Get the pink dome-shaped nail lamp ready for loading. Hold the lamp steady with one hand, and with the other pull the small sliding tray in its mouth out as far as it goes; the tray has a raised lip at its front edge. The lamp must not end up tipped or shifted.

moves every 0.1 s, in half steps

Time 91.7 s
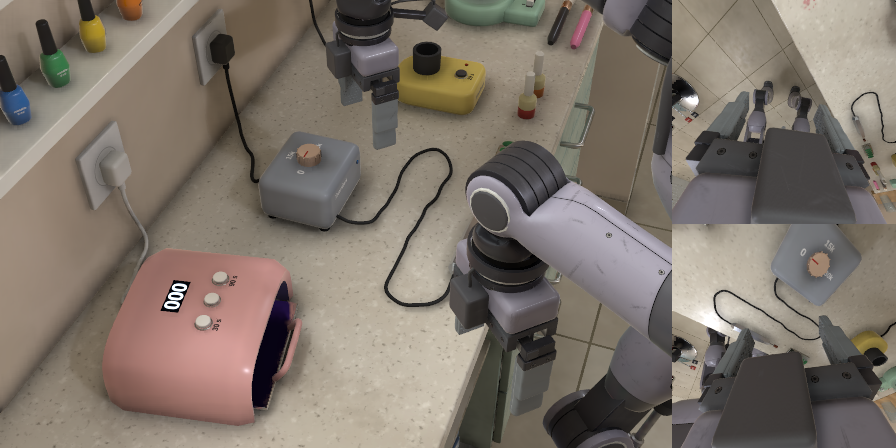C543 R507678492500600500461500592094e550634549 L533671387499600500461499592094e587630341

L500500500500500500460
R486498488498502504500 L491506507508496503460
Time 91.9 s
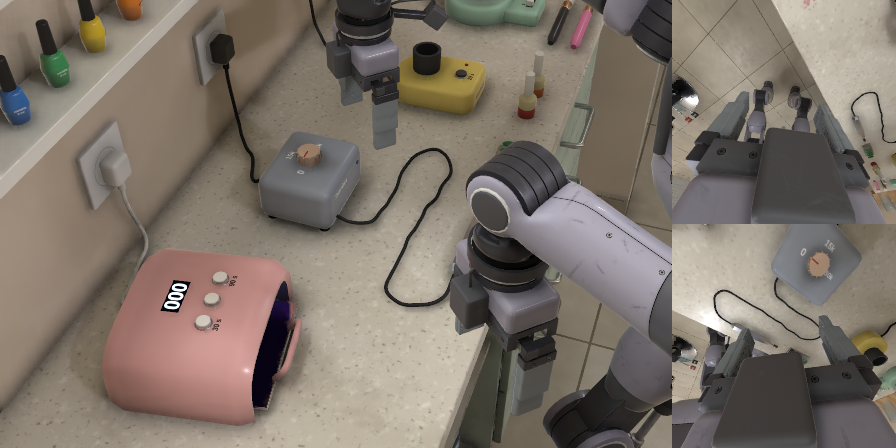C543 R506678492500600500462500592094e550634549 L533671387499600501461499592094e587630341

R468496470497504510500 L478514517519488508460
R445494448496506515500 L463522525528482511500
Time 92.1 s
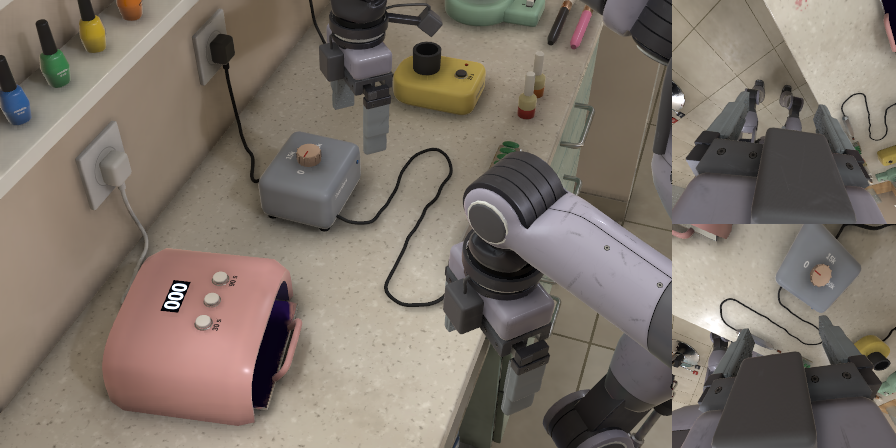C543 R502677488496600499463500593094e549633547 L530673389496600509457490590080e587632340

R431492434496508517500 L452528532530480512500
R420492425496508517500 L444534539532478514460
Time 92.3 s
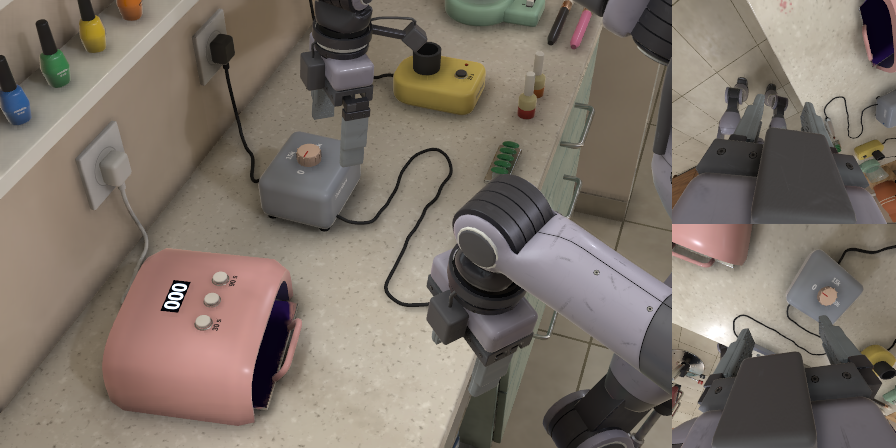C543 R495676481490599497466499594094e544631541 L525676393490598519451479585040e586636339

R420494425496508517500 L444536539532480514467
R420494423496508517500e461480426 L444536539532480514500
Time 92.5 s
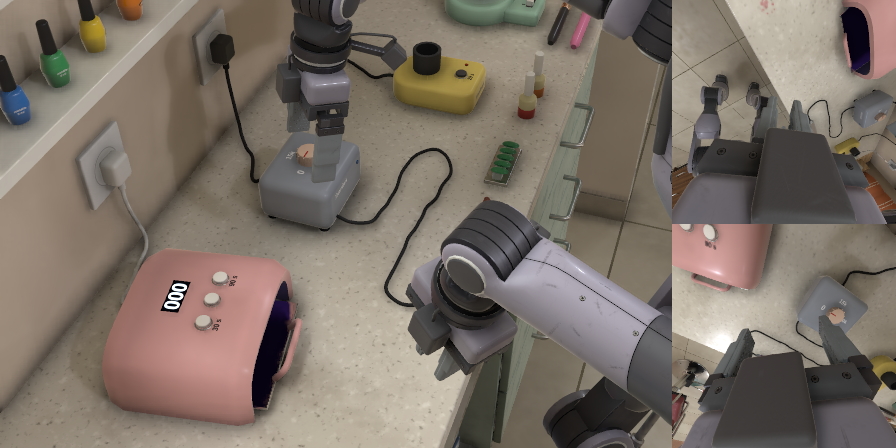C543 R486676473484599496469499595094e539630534 L519680397484594529446467577021e586640340

R420496423494508517500 L446536537530480512500
R418498423494508519500 L448538537530480512500
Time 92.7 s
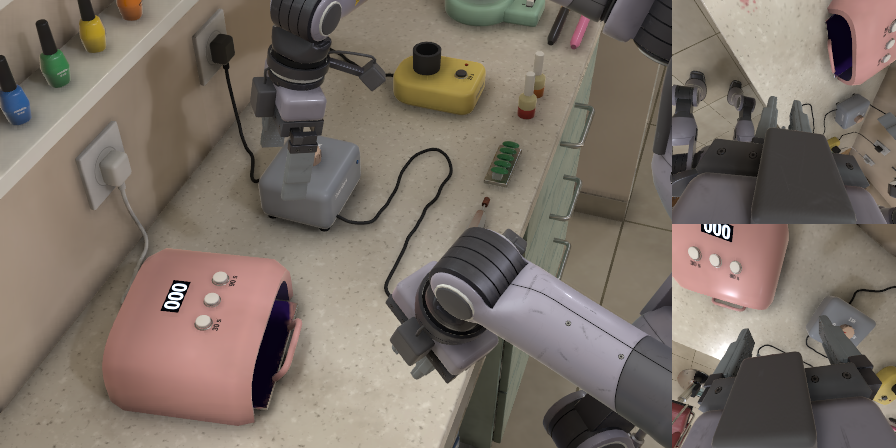C543 R478676464479598495472499596094e536628526 L513684401477590538442456569021e585645340

R419502427496508519500 L450538536532480514500
R419506427496506517500 L452538536532480514500
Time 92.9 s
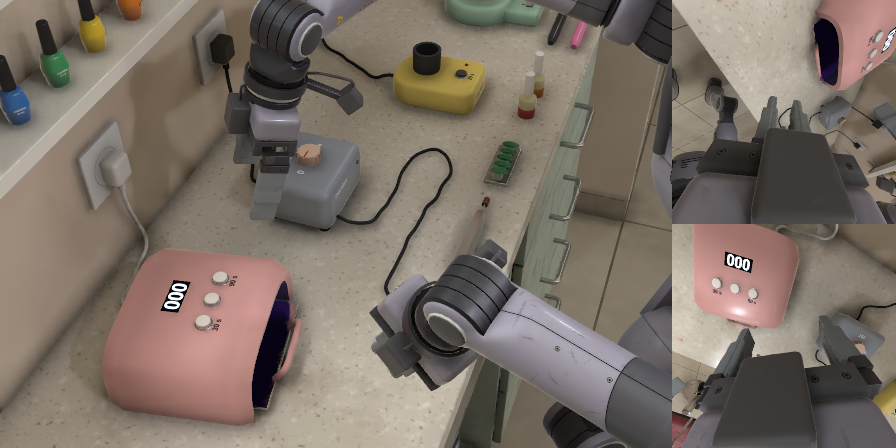C543 R469676457472596495475498597094e532628517 L508688404470583546440446559021e585650341

R417510428494506517500 L454540534532478512500
R417518432494508517500 L454542534530478512500
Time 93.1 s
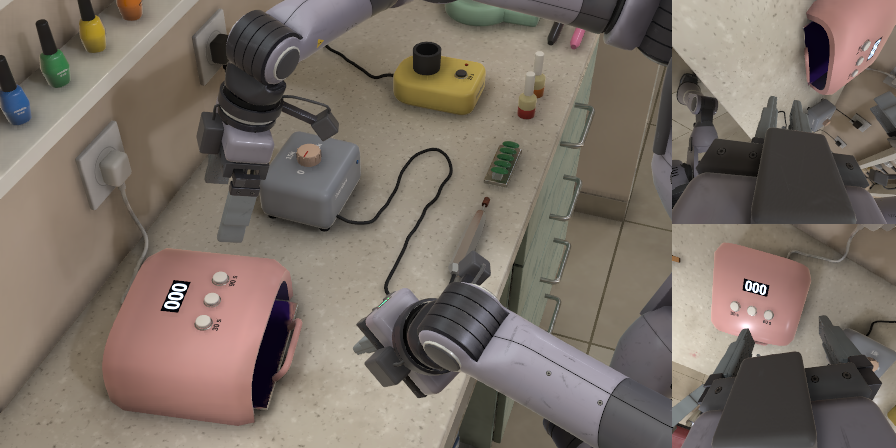C543 R461677449467594493477499597094e529629508 L503692408463577552438437548021e585656342

R417526434496508519500 L456544534530480514500
R422538439496508519500 L460544533532480514500
